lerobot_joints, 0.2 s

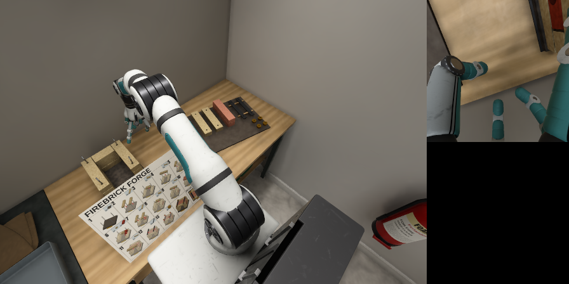R joints 7 60 62 0 59 -19, 747 -77 142, 0 1 -100, 98 20 0, 58, tips 0 -37 146, 113 -37 129, 21 30 146, -21 30 146, -113 -37 129. Torso joints 781. Base. Camera -3 134 900, 43 -43 -80, -70 -71 0
{"j1.pos": 6.6, "j2.pos": 59.6, "j3.pos": 61.9, "j4.pos": 0.4, "j5.pos": 58.6, "j6.pos": -18.5, "grip.pos": 37, "thumb_x.pos": 0.0, "thumb_y.pos": -37.3, "thumb_z.pos": 146.2, "index_x.pos": 112.7, "index_y.pos": -36.5, "index_z.pos": 128.9, "middle_x.pos": 21.5, "middle_y.pos": 30.1, "middle_z.pos": 146.2, "ring_x.pos": -21.2, "ring_y.pos": 30.1, "ring_z.pos": 146.4, "little_x.pos": -112.8, "little_y.pos": -36.7, "little_z.pos": 129.1, "t1.pos": 781.0, "forward.pos": 0.0, "left.pos": 0.0, "turn_left.pos": 0.0}

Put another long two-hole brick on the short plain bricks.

{"j1.pos": 10.9, "j2.pos": 60.0, "j3.pos": 62.6, "j4.pos": 0.1, "j5.pos": 57.4, "j6.pos": -29.0, "grip.pos": 37, "thumb_x.pos": 0.0, "thumb_y.pos": -37.4, "thumb_z.pos": 146.2, "index_x.pos": 112.1, "index_y.pos": -36.6, "index_z.pos": 129.6, "middle_x.pos": 21.6, "middle_y.pos": 30.1, "middle_z.pos": 146.1, "ring_x.pos": -21.3, "ring_y.pos": 30.1, "ring_z.pos": 146.4, "little_x.pos": -112.7, "little_y.pos": -36.6, "little_z.pos": 129.2, "t1.pos": 781.0, "forward.pos": -0.1, "left.pos": 0.0, "turn_left.pos": 0.0}
